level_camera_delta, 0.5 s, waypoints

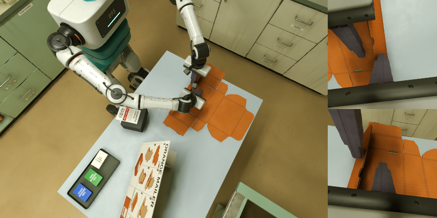R 197 936 461, 44 67 60, 81 -2 -58, 0. L 155 902 511, 0 100 0, -82 0 58, 0. Base. Camera 955, -1 93 35, 100 1 0

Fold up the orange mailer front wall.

R494528498496500505500 L469472523484500476540 B499500500
